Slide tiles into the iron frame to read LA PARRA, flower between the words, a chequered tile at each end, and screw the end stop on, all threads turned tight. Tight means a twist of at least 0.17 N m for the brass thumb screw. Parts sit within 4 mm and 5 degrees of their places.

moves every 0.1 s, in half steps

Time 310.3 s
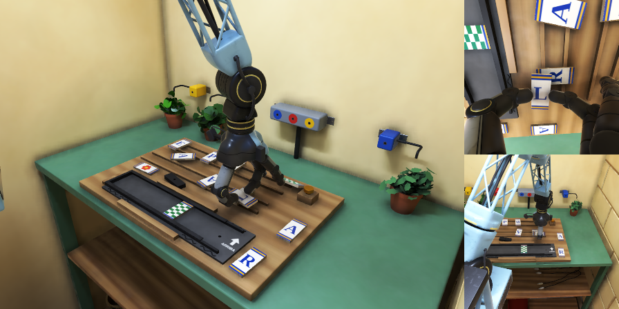C527 R507615418504600503577495564027t500472658i530612667m500522660r470612667e451447393

R480500428500600500500
R480500428500598498500
R478500429500598498500
R478500429498598498500
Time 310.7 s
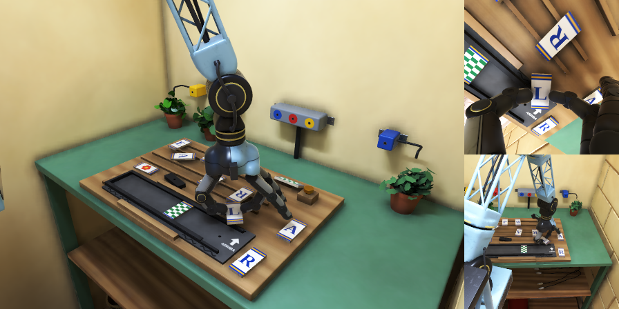C527 R502615404506600501600494498027t500472658i530612667m500523660r470612667e447444396

R480498430498596500500
R482500438498584500500
R486500448498570498500
R489500463498550498500
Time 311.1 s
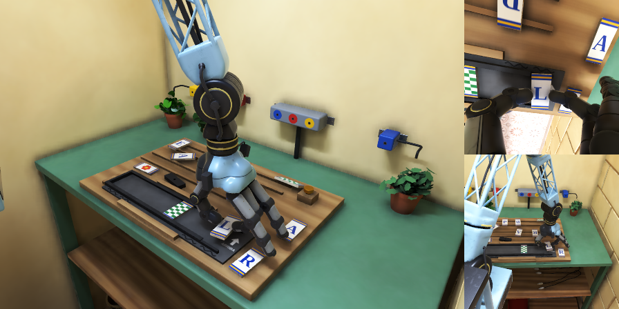C527 R499615391505600497582494444027t500472658i530612667m500523660r470612667e445443400

R494500479498532500500
R496500489
hold
R500500500500500500500
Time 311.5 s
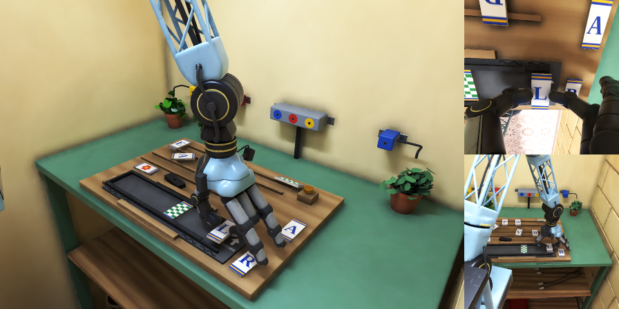C527 R498615389505600496577494436027t500472658i530612667m500523660r470612667e444443401

hold
hold
R498508500494500503500
R498516498489500508500i500501499m500497499r500501499
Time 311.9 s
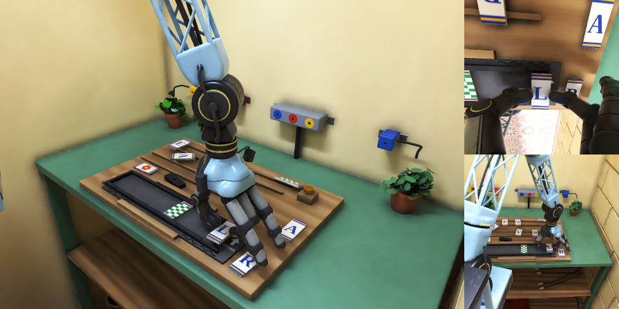C527 R498616389503600494577494436027t500472658i530612667m500523660r470612667e445444402

R500518500
R502512502494500503500i500502499r500502499
R500506502r500502499
R503504506500500500500m500498499
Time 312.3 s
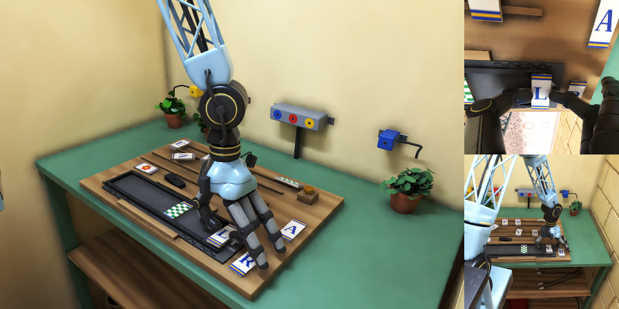C527 R498618390501600491577494436027t500472658i530614665m500523660r470615665e446447408

R502506502504500497500t500501500i500499500m500499500r500499500
R502508498507500495500t500499500i500498501m500501500r500498501
R500508498509500492500i500499500
R498506498507500495500t500498500m500502500
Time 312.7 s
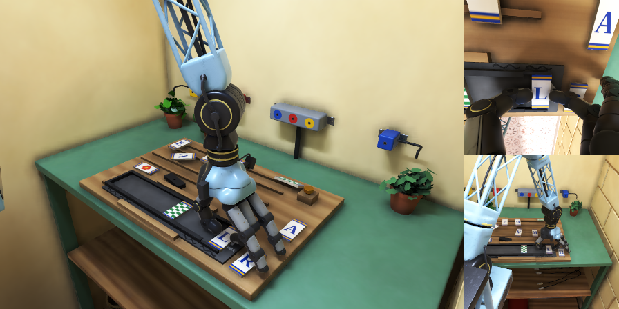C527 R498620390504600495577493436028t500472658i530612666m500523661r470613666e448447403

R492504502t500496500i500506496m500505500r500506496
R488502511t500498500i500508495r500509494
R477500519i500508494r500508493
R466500527i500505496r500504496
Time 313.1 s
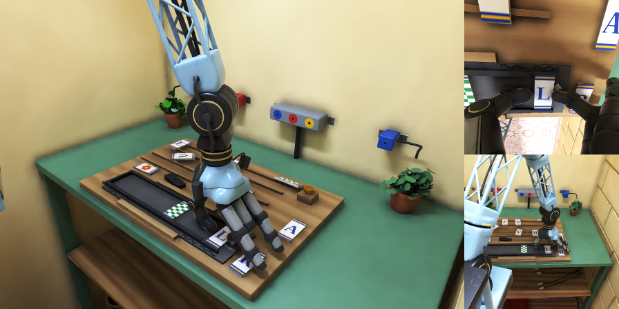C527 R495620392505600496577494436035t500470658i530621660m500528661r470620661e447446402

R459500532
R456500537r500502498
R458500535r500502498
R463500530
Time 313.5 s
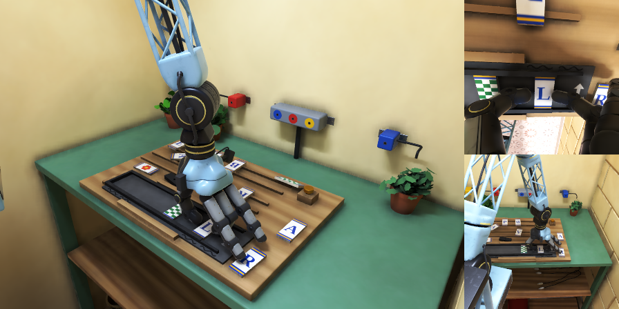C527 R486620399505600496577494436035t500470658i530623658m500528661r470616664e443444407

R475500519r500503498
R486500511
R493500505
Rr500505495
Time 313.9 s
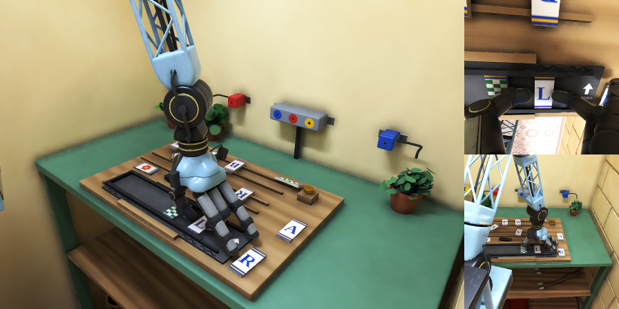C527 R484620401505600496577494436035t500470658i530623658m500528661r470619662e441443408

hold
hold
R502494498
R502486498i500501499r500502499
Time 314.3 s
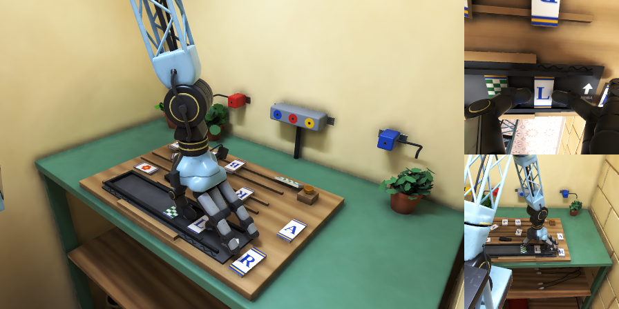C527 R484620401505600496577494436035t500470658i530623658m500528661r470623658e441443408

R502482498
R504482499
R518480499
R536476499
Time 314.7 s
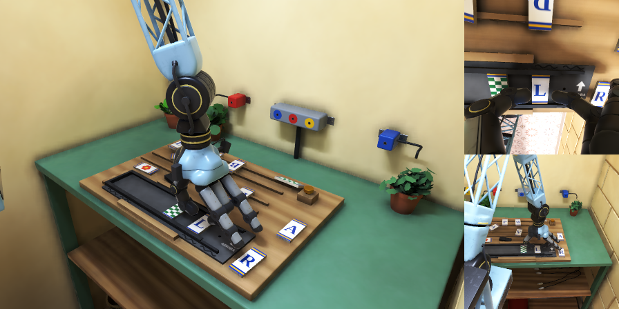C527 R486616401505600496577494436035t500470658i530624657m500528661r470624657e438441408

R560482496502500502500r500500499
R585492496
R606500492503500504500r500502498
R619500493
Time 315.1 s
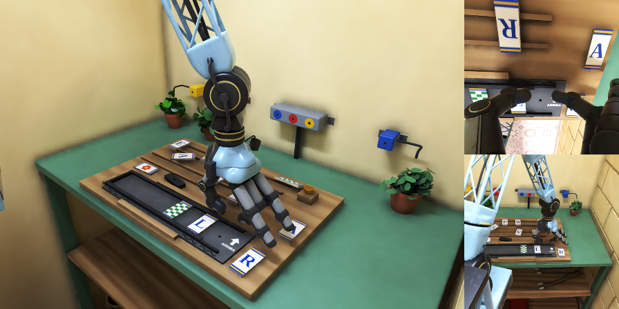C527 R504614400503600498577496436035t500470658i530624657m500528661r470621660e443444407

R625500492502500502500
R623500493502500502500
R609504493502500502500
R589508495502500502500
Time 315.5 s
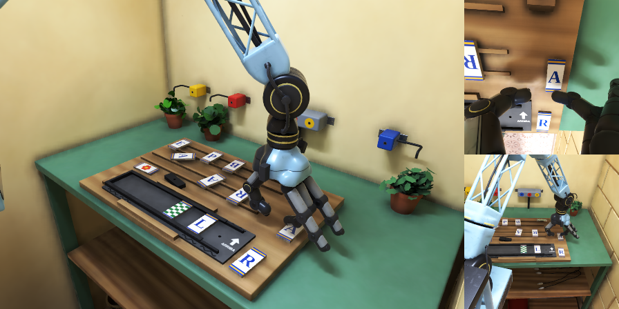C527 R528614398500600499577499436035t500470658i530624657m500528661r470623659e455454406

R560512496
R538512499
R518508501
hold
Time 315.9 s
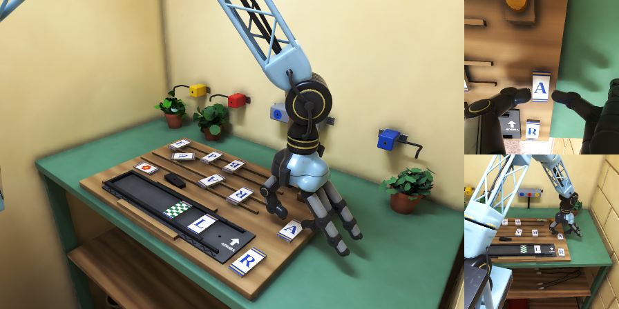C527 R535616398500600499577499436035t500470658i530624657m500528661r470623659e460460405

hold
hold
R498508500502500500500
R498518498
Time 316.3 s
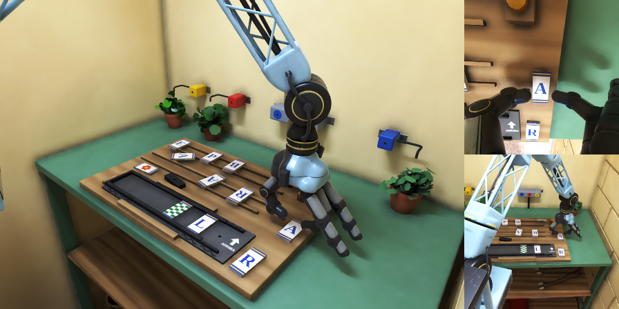C527 R535617398500600500577500436035t500470658i530624657m500528661r470623659e461460405

R500524498
R500520500t500502499m500498499r500502498
R500516502i500499501m500497499r500501499
R498512500i500501500m500498500r500502498
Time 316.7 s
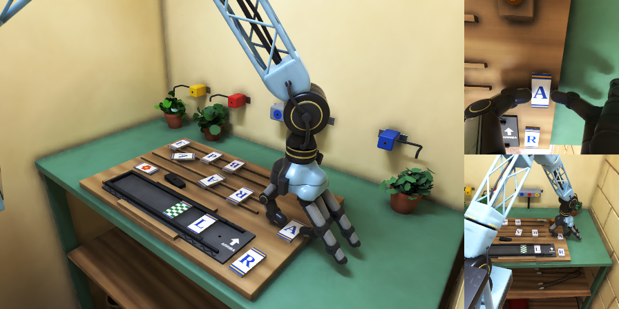C527 R535621398501600500577500436032t500471658i530624658m500526660r470622659e463463405

Ri500499500m500498499r500502498
Rt500501500i500500499m500500501r500504497
Rm500499500r500503497
Rt500504500m500495500
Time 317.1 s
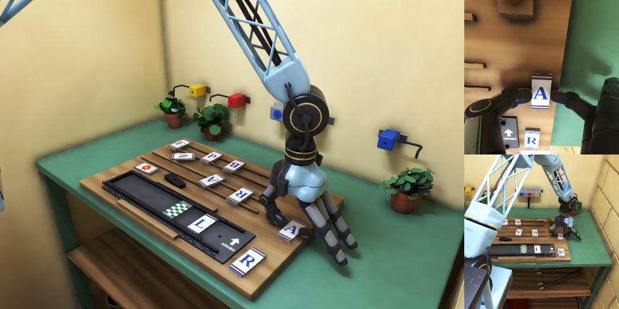C527 R535622398501600500577500436030t500472658i530620661m500525660r470624657e463463405

Rt500505500
Rm500495500
Rt500500499i500505496m500498499r500499501
Rt500502498i500502498m500495497r500494505
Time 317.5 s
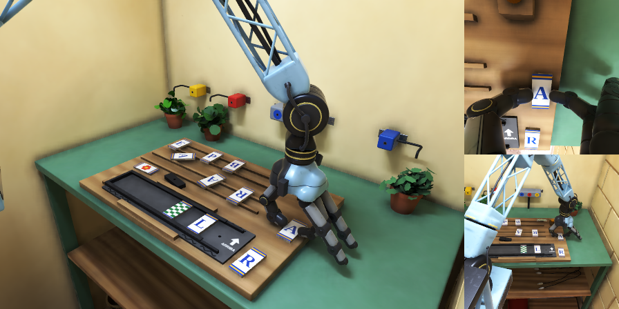C527 R535622398501600500577500436027t500473658i530620661m500523661r470624657e463463405

Ri500497502r500493506
Rt500504499i500494505m500494498r500492506
Ri500496503r500492506
Ri500498501r500492506
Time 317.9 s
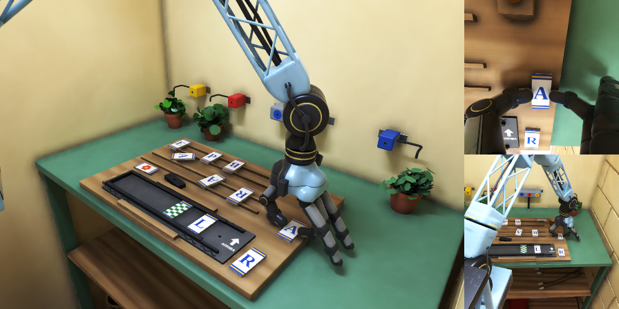C527 R535622398501600500577500436027t500473658i530613667m500523660r470614665e463463404

Ri500498501r500492505
Rt500503498i500496502r500492505
R500498500i500495503m500495498r500493504
R500494500t500502499r500496502
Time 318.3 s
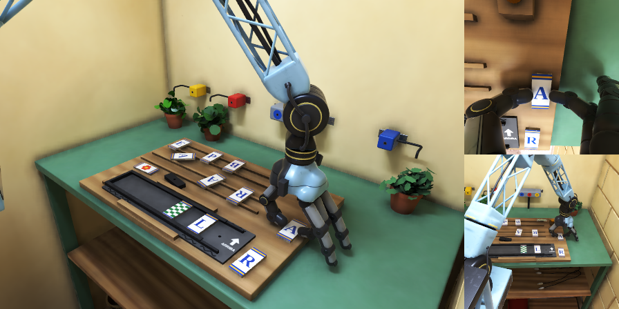C527 R535621398501600500577500436027t500473658i530608670m500523660r470605671e463463404

R500488500i500497502m500496498r500500501
R498482498i500499500r500503498
R489480496i500502499r500504498
R474480493i500504498r500504497
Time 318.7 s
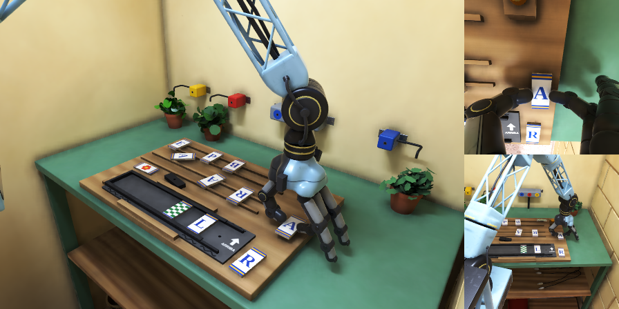C527 R533618397501600500577500436027t500473658i530608670m500523660r470608670e461461404

R451478487498502498500i500504498
R425480480497500496500i500502498r500503498
R399484475497500496500i500502498
R386494471495500497500m500497499
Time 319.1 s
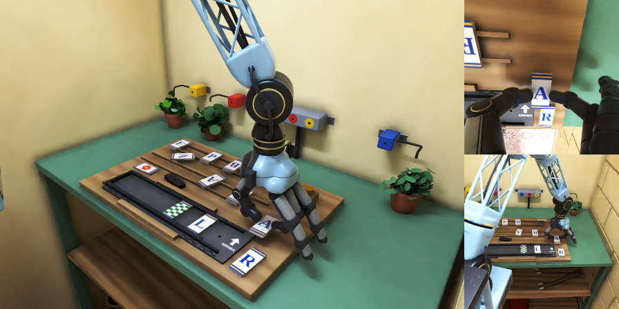C527 R517615393503600499576497436027t500473658i530611667m500523660r470611667e453451403

R391500474495500497500r500501499
R408500479
R434500484498500500500
R459500490498500500500
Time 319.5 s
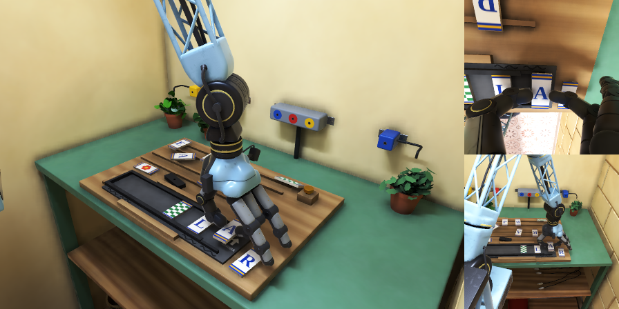C527 R500615389505600497576494436027t500473658i530612667m500523660r470612667e445444401

R481500498
hold
R500500498
hold
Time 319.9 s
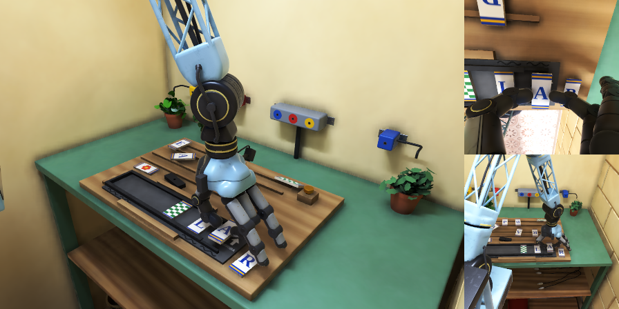C527 R498615389505600496576494436027t500473658i530612667m500523660r470612666e444443401

R500502500
R500508500505500495500i500501499r500501500
R500514502511500492500r500501499
R500514498i500502499r500501499
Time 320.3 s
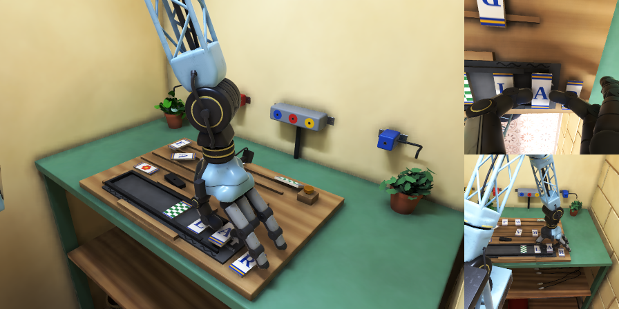C527 R498617389508600500576494436027t500473658i530613666m500523660r470613666e446443396

R500512498506500497500r500501499
R498508500
R497506496t500501499m500498499
R499506496496500503500t500501500m500499500
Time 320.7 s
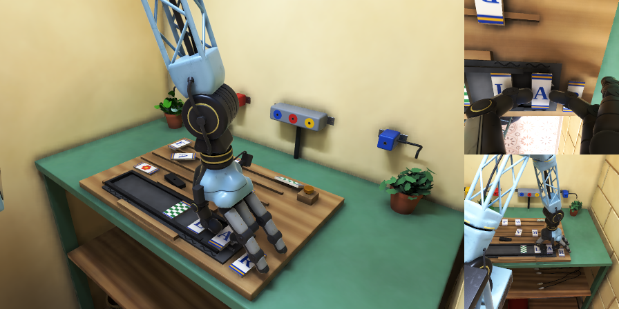C527 R498619389509600501576494436027t500473658i530614665m500523660r470614665e448444392

R500508500493500505500t500499500m500501500r500499500
R501506504491500506500
R500504502493500505500t500498500m500502500
R495506505t500496500i500504496m500505500r500506497
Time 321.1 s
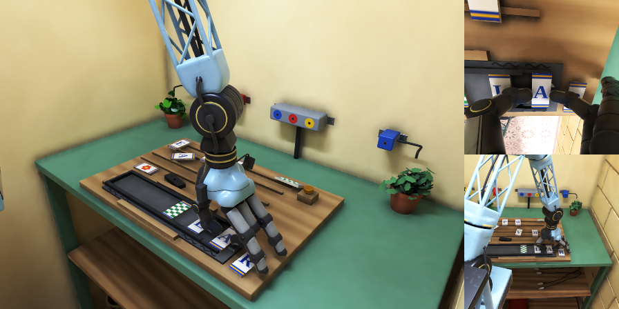C527 R498620389505600496576494436029t500472658i530614665m500525661r470613665e448446400

R490506510t500497500i500507494r500509494
R479502518i500508494r500507494
R467502529
R456502537r500502498
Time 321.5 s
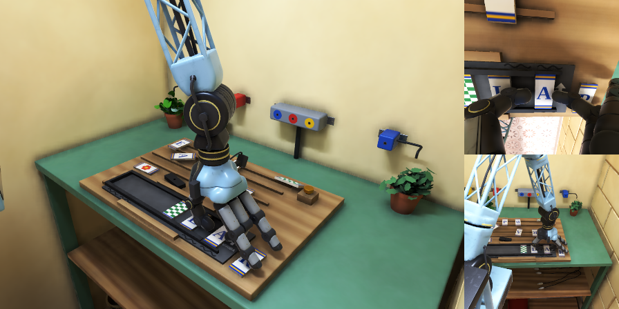C527 R493620393505600496577494436035t500470658i530623658m500529661r470617663e447445402

R453502540r500502498
R456502535r500502498
R461502532r500502498
R472502524t500498501
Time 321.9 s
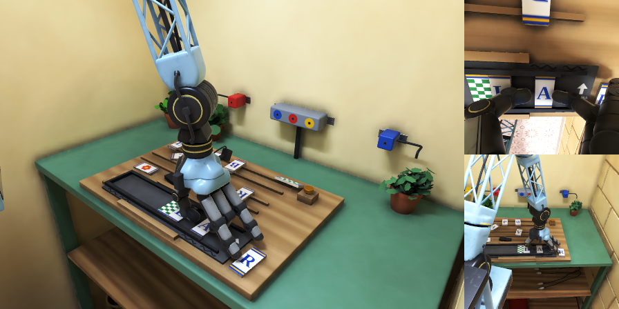C527 R485620400505600497577494436035t500470658i530623659m500529661r470614666e443444407

R483502516r500505496
hold
hold
R498502500r500503497
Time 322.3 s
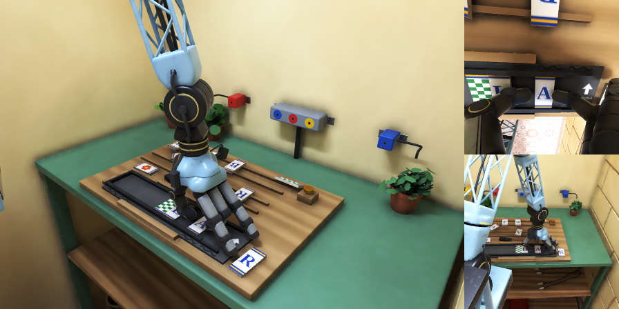C527 R484620401505600497577494436035t500470658i530623659m500529661r470616664e441443408

hold
hold
R500496500r500505496
R502488500r500507494
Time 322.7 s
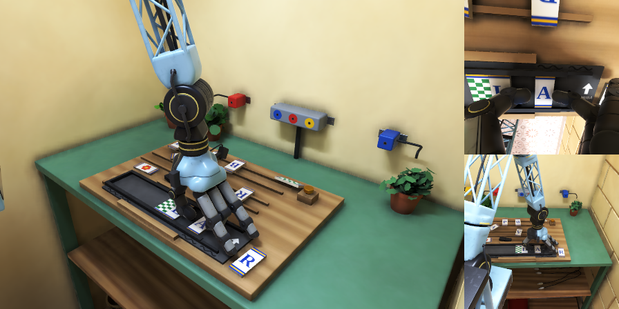C527 R484620401505600496577494436036t500469658i530623659m500529661r470614666e441443408

R502484500
R500480500500498498500t500499500i500501499m500501500r500506495
R493470507500488500500t500496500m500505500r500506495
R485460519500472500500t500492503m500508503
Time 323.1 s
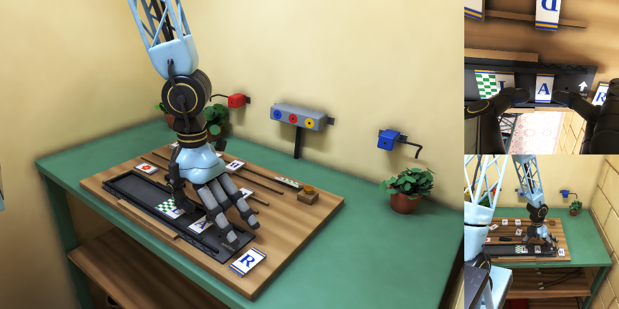C527 R483614402505600497580494440041t500467658i530624658m500531661r470617663e437440408

R475464538500450500500t500490508i500501499m500510508r500505496
R465474550500432502500t500490512i500501499m500511513r500505496
R457486561500416502500t500489514m500507512r500505496
R452494568500406502500t500489510m500509508r500504496
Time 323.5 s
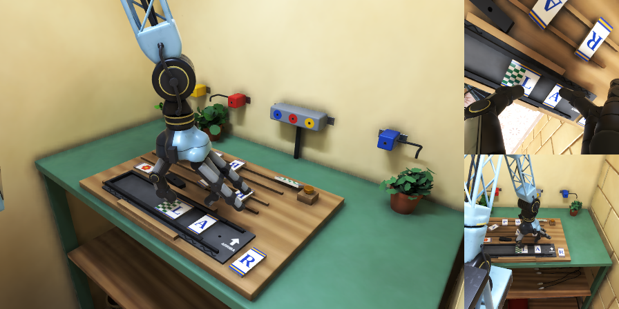C527 R476610413506600500599494487068t500453673i530624657m500545675r470622659e430435406

R451498571500402502500t500490505m500509504r500503497
R449500571499402504500
R451500571498402502500
R451500573500402502500
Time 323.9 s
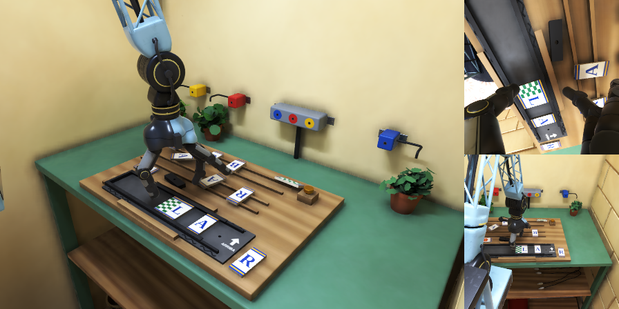C527 R466610428504600501583496555084t500444676i530625657m500552678r470624657e427433406

R451500573500402502500
R451500571499402504500
R449500573498402502500
R449500573498402502500
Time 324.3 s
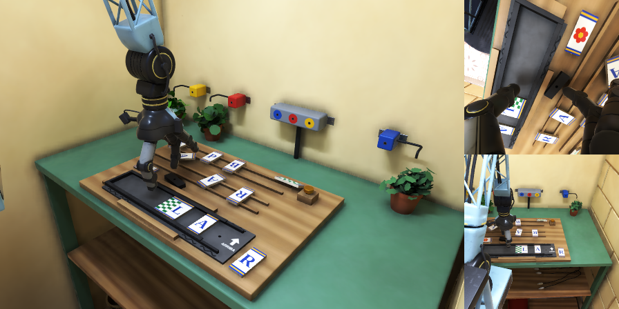C527 R456610443502600502527498596084t500445676i530625657m500552678r470625657e427434408

R449500571498402502500
R451502571498402502500
R451502573500404500500
R451500571500406500500
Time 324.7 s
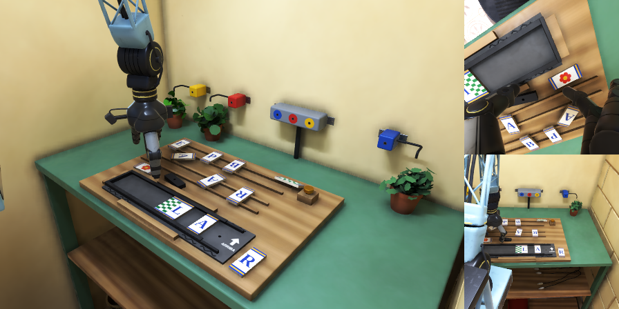C527 R446610458501600501458500591084t500445676i530625657m500552678r470625657e428436412

R455502564500416500500
R465506552500430500500
R476512535500450500500
R482514522500470500500
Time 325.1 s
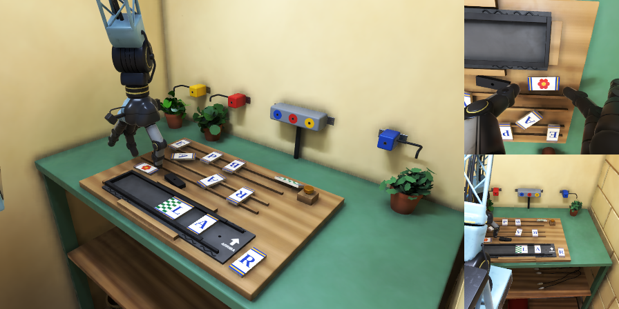C527 R439612467501600500422501563084t500445676i530625657m500553678r470625657e430439417

R492510510502486500500
hold
hold
hold
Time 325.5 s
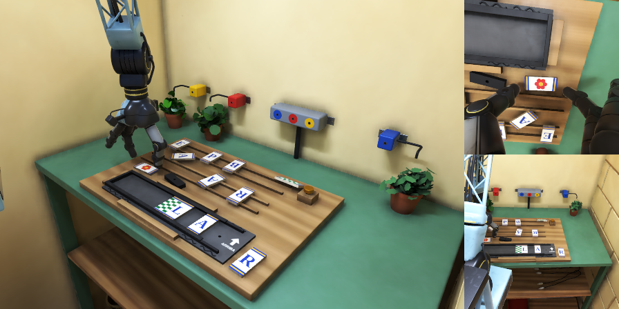C527 R439612468501600501420500560084t500445676i530625657m500553678r470625657e430440418

R500500500
R500504500
R500514498
R500522498498500500500
R500524498
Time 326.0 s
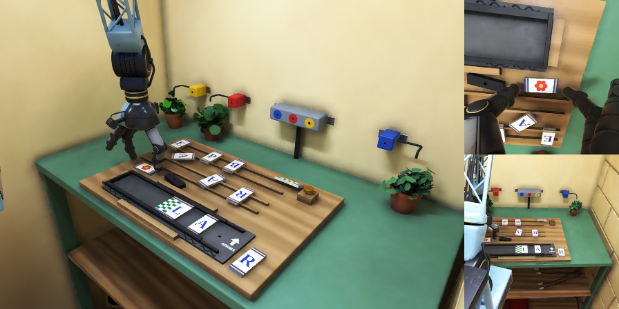C527 R439615468501600500420500560084t500445676i530625657m500553678r470625657e431441420

R500518500t500504500m500496500
R500512500t500507499m500493499
R500508500m500495500
R500508500t500505498m500495497
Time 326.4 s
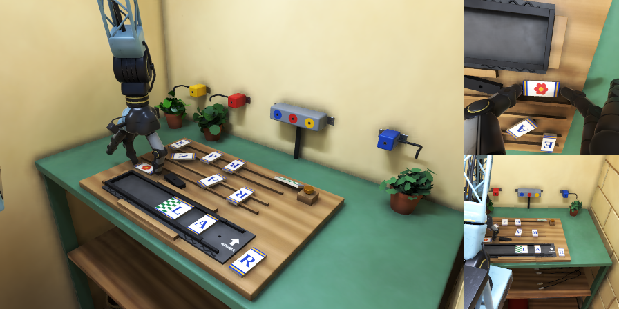C527 R439618468501600500420500560074t500450675i530625657m500547677r470625657e432443423

R500506500t500505496m500496496
R502506500t500504500i500498502m500494500r500498502
R498504502t500504500i500493506m500494500r500493506
R496504503t500504499m500494499r500493506
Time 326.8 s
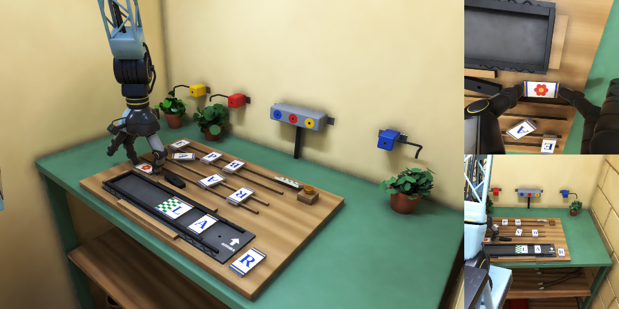C527 R438618468500600500420500560066t500454674i530622659m500543675r470622659e432443423

R493504505i500493505r500492506
R486504511i500493505r500492506
R479504516i500492505r500492506
R473502519i500492505m500497500r500493505
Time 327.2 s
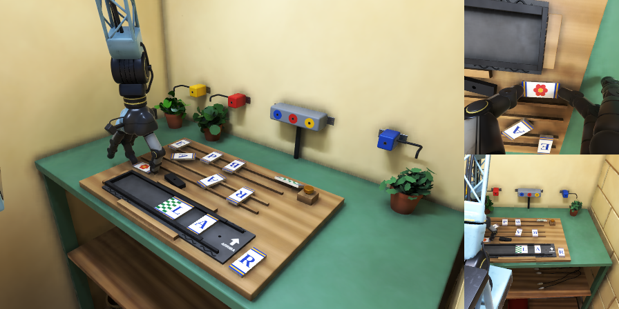C527 R436619470501600500420501560064t500453672i530613666m500541674r470612667e430444426

R468502525i500493504
R465502527
R463502528
R466502525
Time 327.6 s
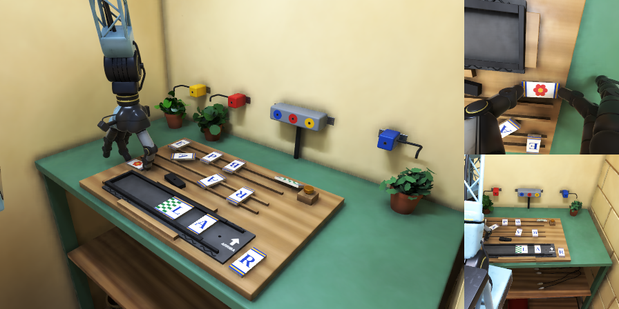C527 R430619475501600500420501560064t500454672i530606670m500541674r470608670e426444430

R470502522
R475502519
R482502514
R487502509
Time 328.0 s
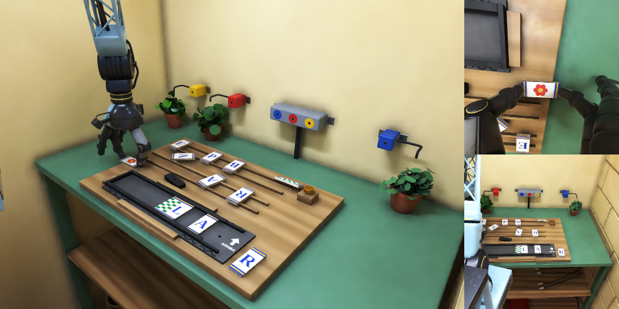C527 R425619479501600500420501560064t500454672i530606670m500541674r470608670e423444433

R493500505t500502500m500499500
R496498503t500501500m500499500
R498490500t500499501m500501501
R500482500t500499502m500501502
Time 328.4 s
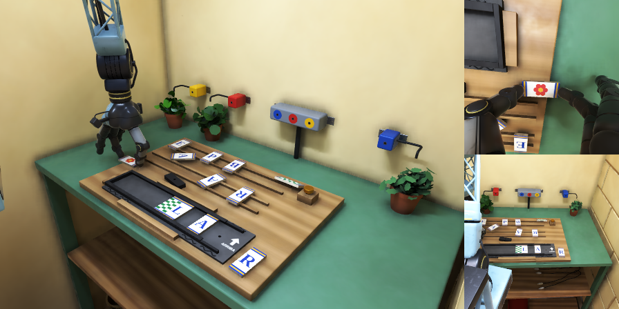C527 R424618479501600500420501560065t500454672i530606670m500542674r470608670e423443433

R500478500t500503499i500517488m500498499r500515488
R500480500500498502500t500505498i500511493m500495498r500509493
R500484500500486502500t500501498i500515489m500501498r500513489
R500488500500470500500t500502494m500500494
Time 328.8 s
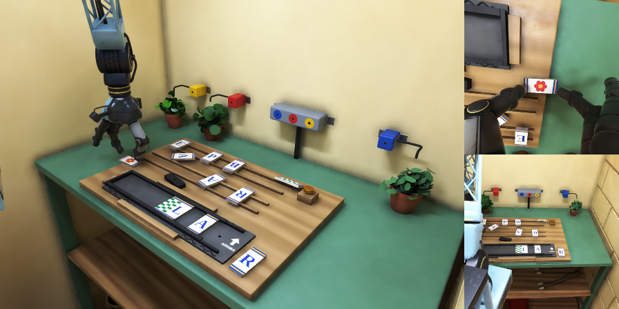C527 R424614479500600500418500557059t500457672i530620661m500539673r470619661e423441429

R500494500500448500500t500505489i500505496m500497489
R498498500500428500500t500508487m500493488
R500500498500412500500t500509491m500491492r500501500
R498500498500404500500m500496497
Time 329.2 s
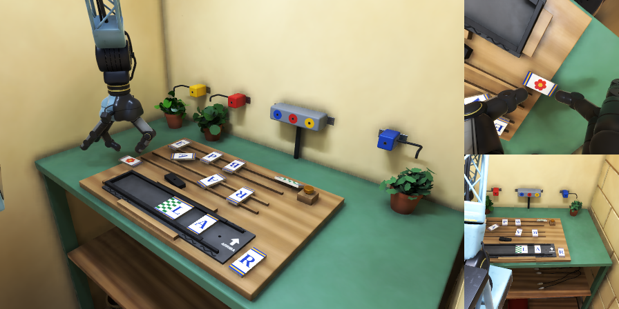C527 R423613479501600500401501513045t500465659i530625657m500533661r470625656e429442425

R498500500500400500500t500504499m500497500
R500500500500400500500t500502502m500499500
R498504500500406502500t500493508i500498502m500496499r500498502
R498510500500418502500t500492505i500499500m500498500r500499500
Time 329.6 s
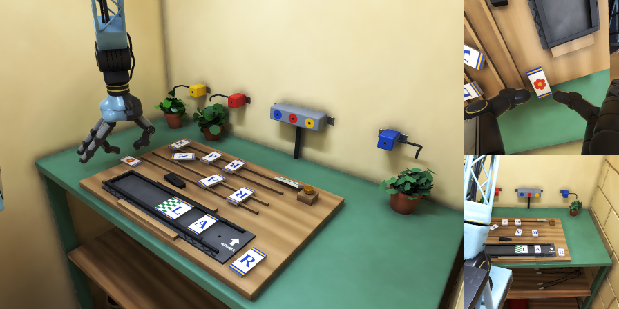C527 R423613479501600500416500445039t500467659i530624657m500530660r470625657e439446420

R500514500500438500500t500498498
R498516500500458500500t500504496i500502498r500501499
R498514500500478500500
hold
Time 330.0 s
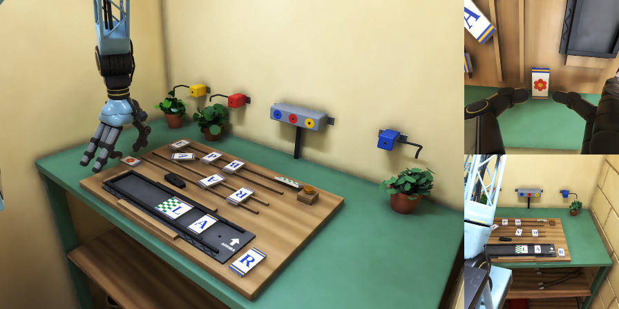C527 R423616479500600500439500420039t500466658i530621660m500529660r470621660e444451420

R500502500502498500500
Rt500503499i500501499m500496499r500501499
R500500498500500500500t500502500i500503497m500499500r500503498
R500504500t500502499i500502498m500498499r500502498
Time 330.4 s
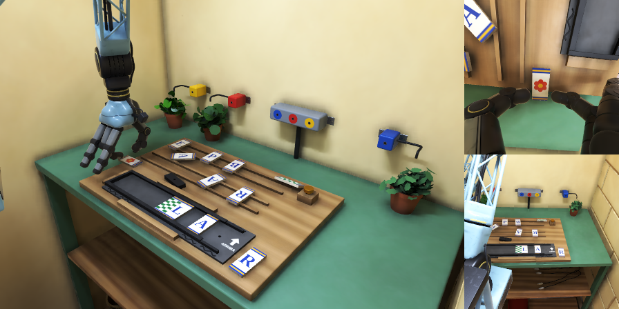C527 R423617479500600500440501420035t500468658i530621660m500527660r470622659e444451420

R496512503t500501500i500505496m500501500r500503497
R497518505
R498522502i500503497r500501499
R500520500
